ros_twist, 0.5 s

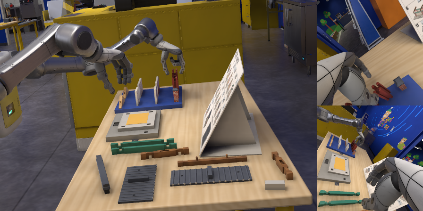R 556 -309 240, 16 23 -96, 55 79 28, 40, tips 14 23 134, 25 79 135, 6 79 136, -11 80 131. L 762 340 125, 0 0 -100, -100 7 0, 27, tips 14 -21 134, 16 -82 135, 7 -47 80, -11 -44 71. Base. Camera 678 -1637 536, 0 96 -27, 99 -3 -11

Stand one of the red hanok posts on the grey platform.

right_twist: {linear: {x: 0.000, y: 0.000, z: 0.000}, angular: {x: 0.00, y: 0.00, z: 0.00}}
right_gripper: {position: 0.040}
right_thumb: {thumb_x: 0.000, thumb_y: 0.000, thumb_z: 0.000}
right_index: {index_x: 0.000, index_y: 0.000, index_z: 0.000}
right_middle: {middle_x: 0.000, middle_y: 0.000, middle_z: 0.000}
right_ring: {ring_x: 0.000, ring_y: 0.000, ring_z: 0.000}
left_twist: {linear: {x: 0.000, y: 0.002, z: -0.084}, angular: {x: 0.00, y: 0.00, z: 0.00}}
left_gripper: {position: 0.018}
left_thumb: {thumb_x: 0.002, thumb_y: -0.010, thumb_z: 0.000}
left_index: {index_x: 0.001, index_y: 0.010, index_z: 0.000}
left_middle: {middle_x: 0.000, middle_y: 0.000, middle_z: 0.000}
left_ring: {ring_x: 0.000, ring_y: 0.000, ring_z: 0.000}
cmd_vel: {linear: {x: 0.000, y: 0.000}, angular: {z: 0.000}}
